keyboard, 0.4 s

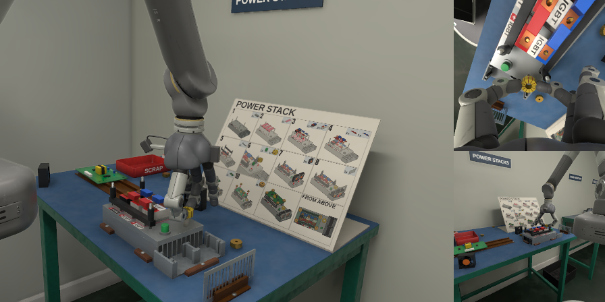R -67 313 713, 0 100 0, 27 0 96, 23, tips 0 -25 158, 30 108 170, 0 21 159, -30 100 174. Base. Camera 391, 1 24 97, 100 -6 0

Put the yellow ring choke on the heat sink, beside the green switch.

> a1 f12 x15
